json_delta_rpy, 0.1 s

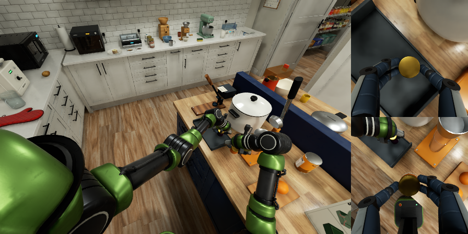R 580 -69 1120, 41 3 -91, 5 -100 0, 36, tips 0 -28 145, 12 25 146, -12 24 146. L 802 14 956, 41 -1 -91, -3 -100 0, 38, tips 0 28 146, 12 -27 147, -12 -27 147. Base. Head 25 45. Camera 110 34 1718, 64 30 -71, 42 -91 0

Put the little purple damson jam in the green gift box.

{"right": {"grip": 0.17}, "left": {"grip": 0.18, "thumb": {"thumb_x": 0.0, "thumb_y": -4.4, "thumb_z": -0.3}, "index": {"index_x": 0.0, "index_y": 1.4, "index_z": -0.3}, "middle": {"middle_x": 0.0, "middle_y": -2.1, "middle_z": -0.4}}}
